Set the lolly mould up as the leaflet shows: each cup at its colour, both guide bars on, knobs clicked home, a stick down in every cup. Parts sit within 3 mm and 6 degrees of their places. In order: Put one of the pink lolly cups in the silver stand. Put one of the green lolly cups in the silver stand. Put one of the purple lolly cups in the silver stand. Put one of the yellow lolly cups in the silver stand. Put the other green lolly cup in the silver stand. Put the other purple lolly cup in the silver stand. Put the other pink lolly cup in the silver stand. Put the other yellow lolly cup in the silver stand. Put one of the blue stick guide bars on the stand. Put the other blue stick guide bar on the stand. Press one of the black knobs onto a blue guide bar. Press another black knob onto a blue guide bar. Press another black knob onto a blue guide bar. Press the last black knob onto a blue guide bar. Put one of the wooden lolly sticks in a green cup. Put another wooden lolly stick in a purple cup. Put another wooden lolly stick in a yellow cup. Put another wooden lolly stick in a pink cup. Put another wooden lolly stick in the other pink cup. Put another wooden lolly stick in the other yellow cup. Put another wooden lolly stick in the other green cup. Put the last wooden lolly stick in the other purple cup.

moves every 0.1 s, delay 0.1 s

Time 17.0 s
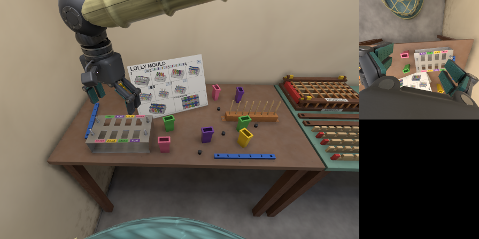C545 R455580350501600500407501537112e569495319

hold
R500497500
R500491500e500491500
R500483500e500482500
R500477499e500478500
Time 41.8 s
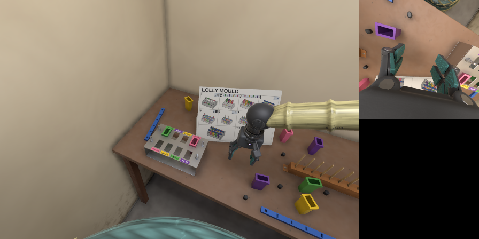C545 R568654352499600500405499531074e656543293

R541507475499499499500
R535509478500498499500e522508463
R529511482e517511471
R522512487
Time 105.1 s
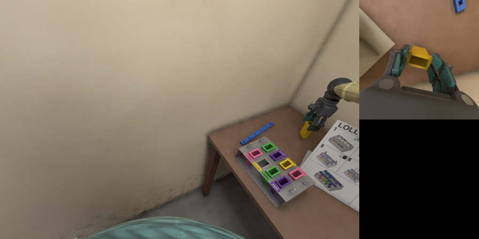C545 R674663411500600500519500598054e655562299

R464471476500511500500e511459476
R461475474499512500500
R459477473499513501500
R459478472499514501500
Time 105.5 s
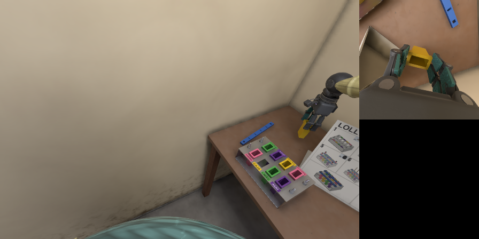C545 R658652400501600501537499593054e659545289

R459479472499514501500
R458480472499513501500
R458481472499513501500
R458481472499514501500
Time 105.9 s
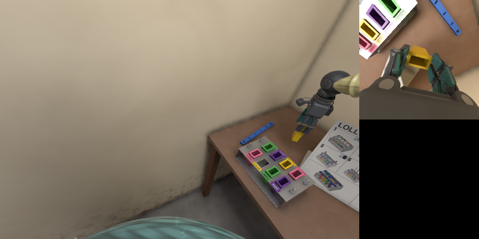C545 R642644389501600501553499585054e660536282

R458482471499514501500
R457484471499514501500
R457489471499514501500
R456495470499514500500
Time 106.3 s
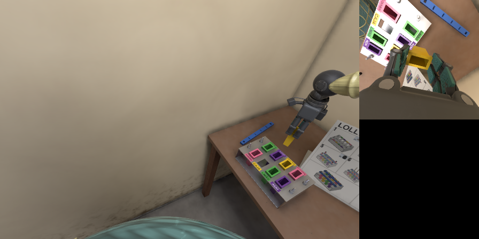C545 R624637376500600500570500572054e660525276

R456500470500514500500e490479498
R456503471499514501500e489481501
R461508474499513501500
R467513478500511501500
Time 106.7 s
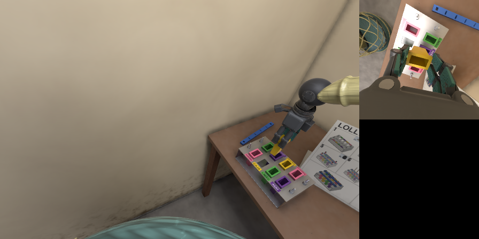C545 R603638362501600500585499553054e655514275

R475517483500508501500
R483517488499505500500
R491514494499503500500
R495510498
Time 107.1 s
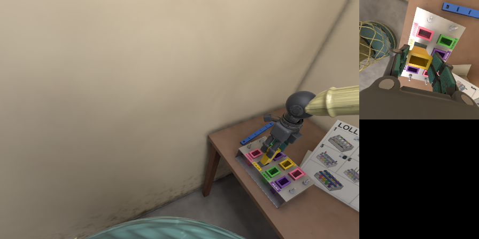C545 R596645356500600500589500546054e652513278

R499505499
hold
R500499500
hold
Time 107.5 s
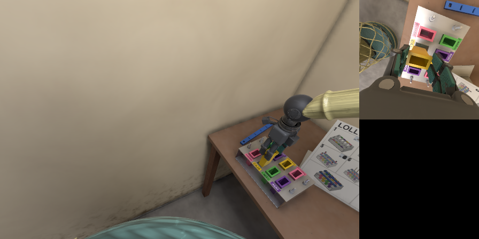C545 R595647356500600500589500545054e651514280

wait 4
R500500500
hold
hold
R503510503500501500500
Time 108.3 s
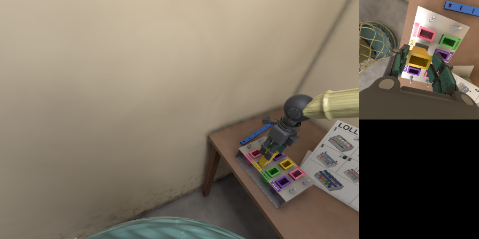C545 R595647356500600500589500545054e652514280

R505521507500502500500
R503532506500502500500
R502539501
R502543497
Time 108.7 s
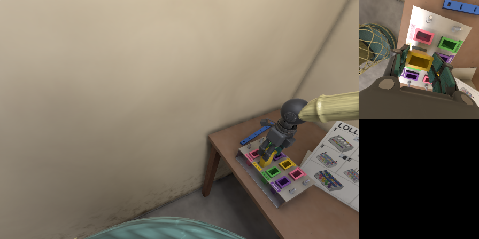C545 R597657359500600500590500543054e652520286

R502536496
R502529496
R501521496
R501512497
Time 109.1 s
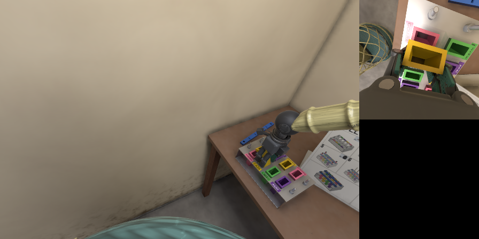C545 R597668358500600500590500543045e650526291

hold
hold
R498500500
hold
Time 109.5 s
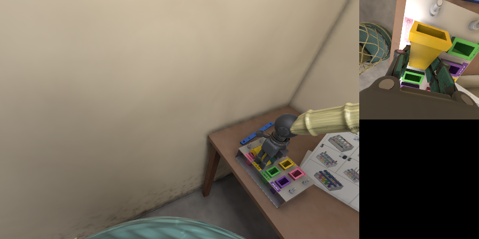C545 R597669358500600500590500543045e650526291

hold
hold
hold
R500500500500500500519
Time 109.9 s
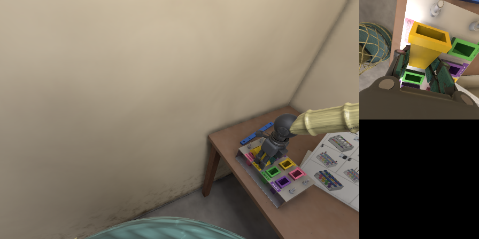C545 R596669358500600500590500543045e650526291

hold
hold
hold
hold
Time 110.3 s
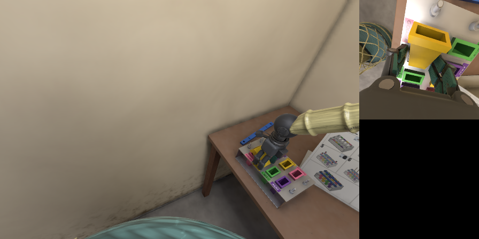C545 R597669358500600500590500543064e650526291

R498498503497500499500
R496496508494500497507
R493495513490500495500
R492493516487500493508
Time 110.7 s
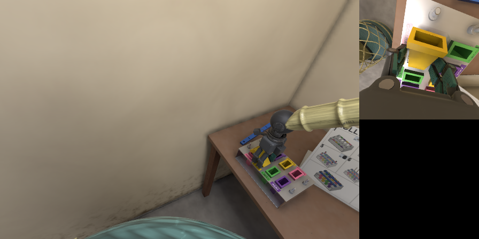C545 R596668360503600493590500543069e648526294

R491493518485499492500
R490494517484499492500
R490495517485500493500
R492496516487500494500
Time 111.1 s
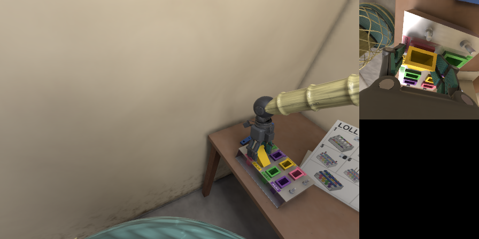C545 R591665368515594469590500544072e632529312

R493497513489500494500
R494497511490500495500
R494498509492500496500
R496498508494500497500
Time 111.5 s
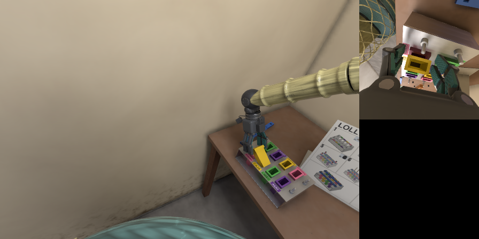C545 R589664374522586455590500544072e622534321

R498498505496499497500
R498499503497499498500
hold
hold
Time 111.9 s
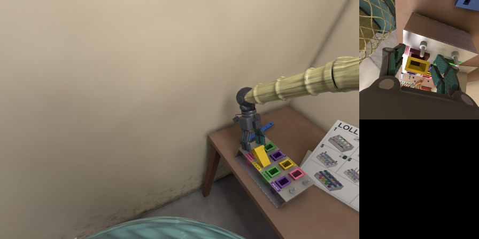C545 R588663375524583451590500544072e618536324

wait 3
R500500500
hold
hold
R500499500500500500473
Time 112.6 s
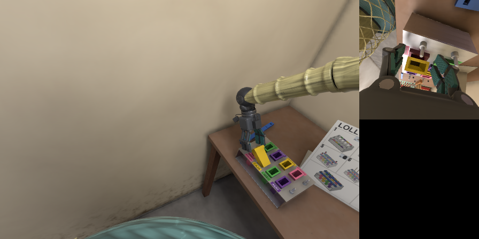C545 R588663375524584451590500544072e618536324

hold
R500500500
hold
hold
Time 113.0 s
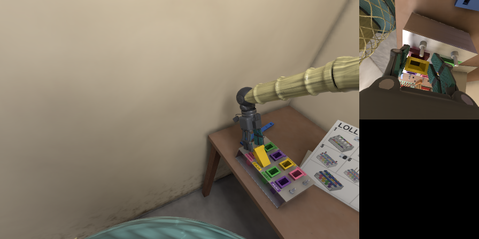C545 R588663376524584451590500544054e618536324

hold
R500498499502500501500
R500495499505500502500
R501492498507501504500
R501491498509500505500
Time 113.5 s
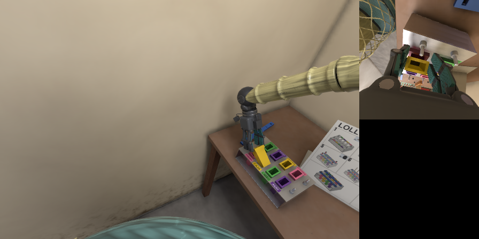C545 R588662375523586455590500544054e622533321

R501489497512500506500
R501487496514500507500
R503486495515500507500
R503487493515500508500
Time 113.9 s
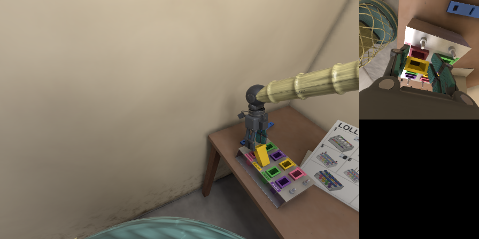C545 R589657374514595472590500544054e632525309

R503488493516500508500
R504489492516501508500
R505490491515500508500
R505491490515500508500
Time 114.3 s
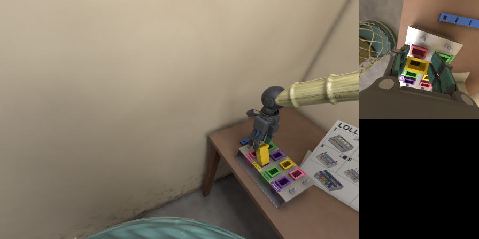C545 R590652371502600496590500544054e645520293

R505493489516500508500e525494462
R505494489516500507500
R505496488515500507500
R505498489513500507500
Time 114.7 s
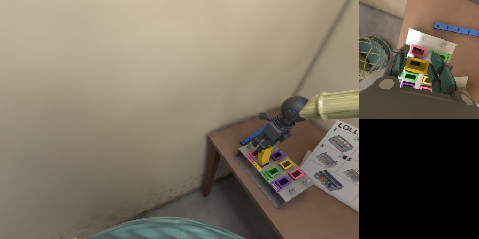C545 R593649366491598520590499544054e656518277

R506499490512500506500
R505500491511500505500
R503501492509500505500
R502500494507500504500
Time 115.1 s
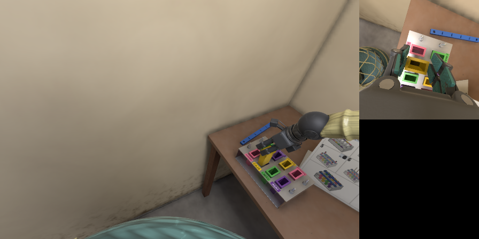C545 R595649361482591537590500544054e664522265

R502500496504500502500
R501500498503500501500
hold
R499500499
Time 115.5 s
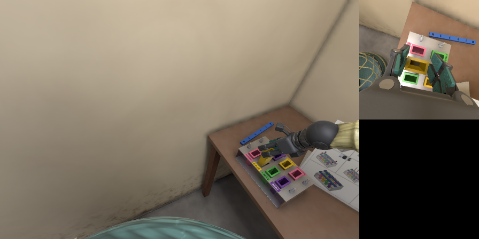C545 R595649360479588542590500544054e667525261

hold
hold
R499510500
R499520499
